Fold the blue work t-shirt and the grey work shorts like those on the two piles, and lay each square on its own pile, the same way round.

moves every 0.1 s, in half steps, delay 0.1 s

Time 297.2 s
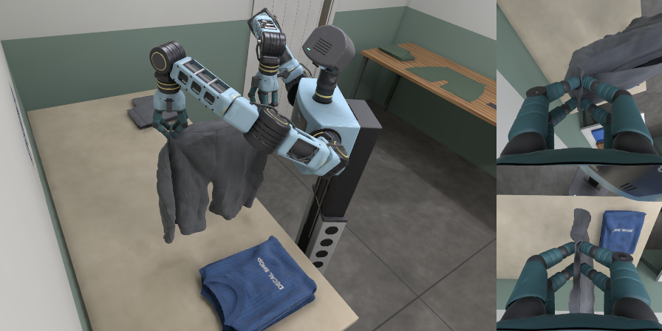C539 R524645503499600500556501417000t518491628i519507627m481507628r481492628e522601578 L456645459500600500599500516000t519509628i519494627m481492628r481507628e522617429

hold
hold
hold
R503506505500500500500 L501504502501500502500
R502512508 L498512505502498503500
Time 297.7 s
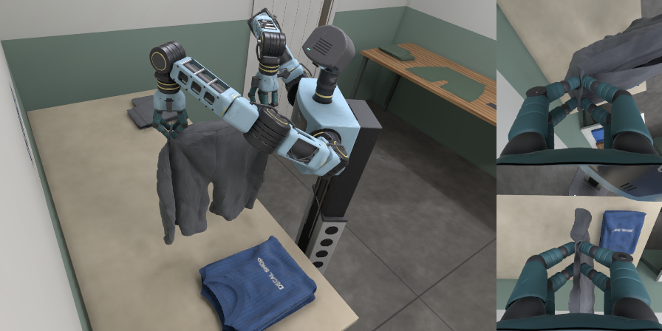C539 R524645503499600500556501417000t518491628i519507627m481507628r481492628e522601578 L456645459500600500599500516000t519509628i519494627m481492628r481507628e522617429

R500524512500502500500 L496522509505498504500
R497534515 L493532513507498505500
R495540519 L491538517508498507500
R494542522499502498500 L489542517508496507500
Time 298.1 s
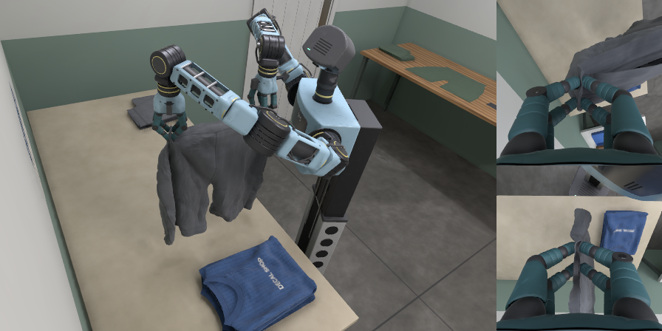C539 R523648504499600501555501417000t518491628i519507627m481507628r481492628e522602580 L455648460499600502599501517000t519509628i519494627m481492628r481507628e522618428

R492544523 L488542520508496507500
R491546525e492514527 L487544521508496507500
R492546527500502500500e492514527 L486544524510496506500
R490548528e493516529 L486546524510496506500
